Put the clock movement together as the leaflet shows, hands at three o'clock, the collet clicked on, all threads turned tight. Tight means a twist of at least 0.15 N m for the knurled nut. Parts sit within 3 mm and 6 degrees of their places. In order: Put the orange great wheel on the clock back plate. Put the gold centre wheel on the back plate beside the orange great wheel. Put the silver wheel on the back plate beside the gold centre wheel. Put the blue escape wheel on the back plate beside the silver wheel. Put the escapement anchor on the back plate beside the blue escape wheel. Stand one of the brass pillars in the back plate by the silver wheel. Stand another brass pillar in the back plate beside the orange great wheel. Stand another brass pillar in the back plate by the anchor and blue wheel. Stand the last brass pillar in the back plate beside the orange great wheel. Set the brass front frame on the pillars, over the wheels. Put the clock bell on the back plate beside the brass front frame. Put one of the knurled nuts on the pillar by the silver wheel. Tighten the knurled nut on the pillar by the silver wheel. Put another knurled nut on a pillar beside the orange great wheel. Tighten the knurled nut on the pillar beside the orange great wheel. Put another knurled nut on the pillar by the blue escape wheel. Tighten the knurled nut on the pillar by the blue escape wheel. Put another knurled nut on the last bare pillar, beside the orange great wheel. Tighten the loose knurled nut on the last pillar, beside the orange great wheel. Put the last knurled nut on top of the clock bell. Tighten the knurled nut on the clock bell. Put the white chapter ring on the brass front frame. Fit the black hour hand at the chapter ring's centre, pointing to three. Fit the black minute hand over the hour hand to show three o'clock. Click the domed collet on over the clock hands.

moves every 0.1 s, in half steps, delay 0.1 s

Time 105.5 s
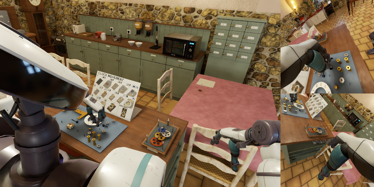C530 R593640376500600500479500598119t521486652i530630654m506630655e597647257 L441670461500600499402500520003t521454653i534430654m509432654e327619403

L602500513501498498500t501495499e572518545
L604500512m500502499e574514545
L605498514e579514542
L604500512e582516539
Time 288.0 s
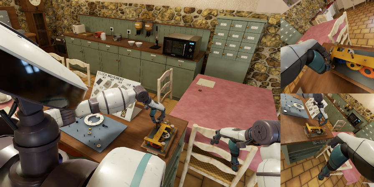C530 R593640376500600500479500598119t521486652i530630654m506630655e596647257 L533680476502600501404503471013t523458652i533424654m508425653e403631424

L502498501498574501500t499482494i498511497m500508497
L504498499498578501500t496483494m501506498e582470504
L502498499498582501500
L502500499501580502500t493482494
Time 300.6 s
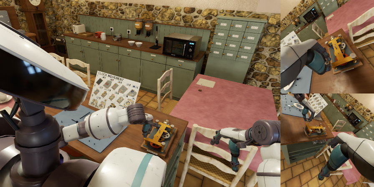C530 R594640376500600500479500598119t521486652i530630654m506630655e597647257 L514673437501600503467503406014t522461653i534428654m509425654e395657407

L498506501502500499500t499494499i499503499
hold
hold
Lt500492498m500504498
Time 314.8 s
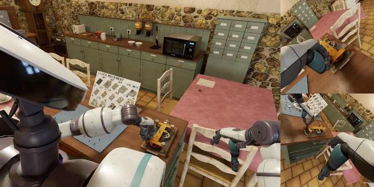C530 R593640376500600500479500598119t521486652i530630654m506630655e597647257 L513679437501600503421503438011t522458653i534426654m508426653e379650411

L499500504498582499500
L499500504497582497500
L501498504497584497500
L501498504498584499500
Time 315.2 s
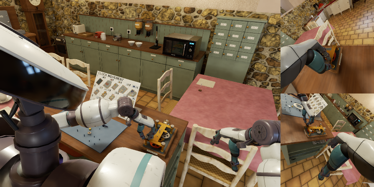C530 R593640376500600500479500598119t521486652i530630654m506630655e597647257 L513679438503600501400503494011t523458653i534426654m508426653e376640417

L503500503498582501500t500480493
L503498503498582501500
L503498503498582501500
L504500501498584501500
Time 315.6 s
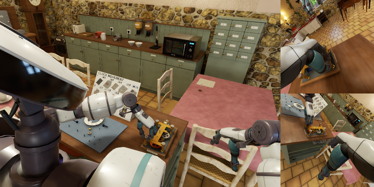C530 R593640376500600500479500598119t521486652i530630654m506630655e597647257 L513679438503600499415503552011t522457653i534426655m508426654e388636421

L504498501498584501500
L504498501499584502500
L504498501501582502500
L504498499501582502500e594456511
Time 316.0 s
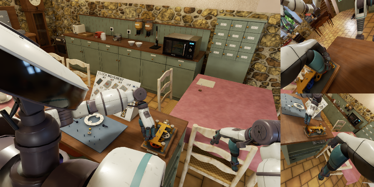C530 R593640376500600500479500598119t521486652i530630654m506630655e597647257 L513679439503600496460504592011t522457653i534426655m508426654e407631424

L506498498501584502500e587426519
L506498498501584502500e585398525
L505498497501584502500t499481493i498511496e582390522
L503498497501584502500e579400510
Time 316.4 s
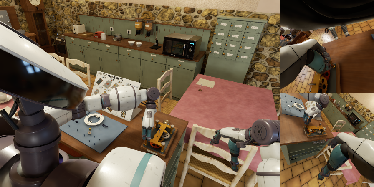C530 R593640376500600500479500598119t521486652i530630654m506630655e597647257 L514679439501600496519504598011t523457653i534426655m508426653e424612428

L503498497501582502500e572422500
L503498497501582502500e565434496
L501498498501582502500e554438494
L501498498502578501500t496481493
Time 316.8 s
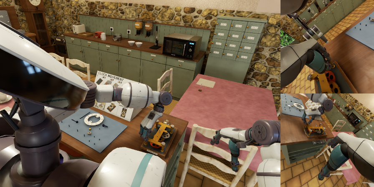C530 R593641376500600500479500598119t521486652i530630654m506630655e597647257 L514680438499600496571504570011t525457653i534425655m508427653e437598428

L499496498502564501500
L500498500501542502500e514480496
L498498501t496490497i499507498m500502499
L498498501500496500500t499500500i500501500m500499500
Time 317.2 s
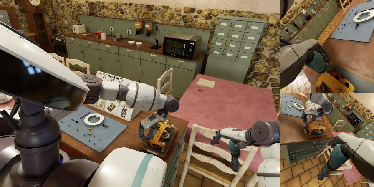C530 R593640376500600500479500598119t521486652i530630654m506630655e597647257 L515680438497600497593504538011t526457653i534424655m508428653e440594427

L499498502500474500500t499500500i500499500
L499498502500448500500t499500500m500499500
L497500503500430500500t499500500i500499500m500499500e475520507
L497500503500420500500t500501500m500499500
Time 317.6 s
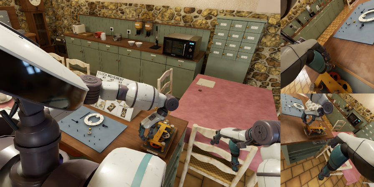C530 R593640376500600500479500598119t521486652i530630654m506630655e597647257 L514679438498600497580503560015t525459653i534423655m508426653e437597428

L496500501498418501500t500504499i500496499m500496499
L496502501498420499500t501504499m500496499e441520513
L498500501498436499500t498492498i499506499m501501500
L498498501499458498500t498482496i498512498m501507499
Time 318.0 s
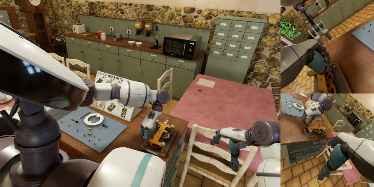C530 R593640376500600500479500598119t521486652i530630654m506630655e596647257 L514679438499600497534503594022t525463652i534419654m508422653e427600430

Lt499476494i498515497m500511498
L502500499498504499500i499510497m500509497
L502502499498528499500
L501502498500552500500t501480493e546488492
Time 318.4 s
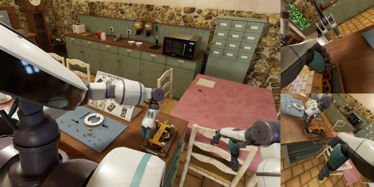C530 R593640376500600500479500598119t521486652i530630654m506630655e596647257 L514679439500600496527504596012t523457653i534425654m508425654e426601430

L501502498501570502500
L501502498501580502500e557478487
L503502497500582500500
L503500495502580501500
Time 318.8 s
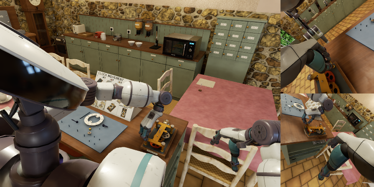C530 R593641376500600500479500598119t521486652i530630654m506630655e597647257 L514679439499600496571504571010t528456652i534426654m508425653e436597428

L501500496502566501500t493482493m500508497e526476495
L499500498501542502500
L500500500501522502500
Lt491482493i498512496m500505497
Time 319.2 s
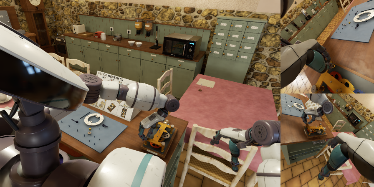C530 R593640376500600500479500598119t521486652i530630654m506630655e597647257 L515679438497600497593504538010t529456652i534424655m508428653e440594427

hold
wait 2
Lt495491497i499506498m501502499
Lt501500500i499500500m500501500
Lt500501500i500499500m500499500
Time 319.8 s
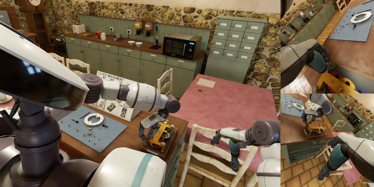C530 R593640376500600500479500598119t521486652i530630654m506630655e597647257 L515679438497600498593504536011t529456652i535423655m508427653e440594427

hold
Lt499500500i500499500m500498500
Lt499500500m500498500
Lt499503500i500496500m500495501
Lt499503500i500497500m500495501
Lt499503499m500496500
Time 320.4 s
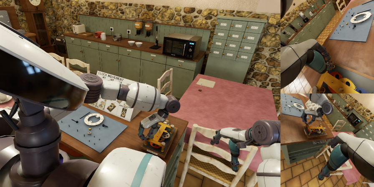C530 R593640376500600500479500598119t521486652i530630654m506630655e597647257 L514679438497600498593504536018t529459653i535420655m507423653e440594427

Lt498502500
L500494500t496503501m501499501
L500482500t495503501i499500500m501499501e499480502
L496472501500498500500t495505501i499498500m501496501e497468505
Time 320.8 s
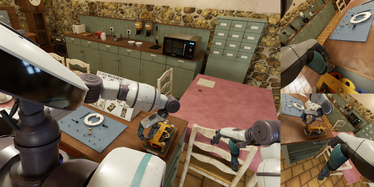C530 R593640376500600500479500598119t521486652i530630654m506630655e597647257 L514678438497600498593504536023t526463653i535419655m508420654e440592427

L492470502500492500500e489472505
L476480504500480500500
L457490511502462499500
L442498515502450499500t499501500
